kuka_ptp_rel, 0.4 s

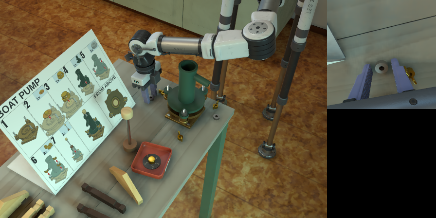R joints -5 87 103 98 96 85 11, 620 -326 774, 4 12 -99, -96 27 0, 34. Torso joints 621. Camera 1557 1 1787, -65 -19 -74, -29 96 0

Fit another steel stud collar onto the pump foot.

GRIP(0.5)
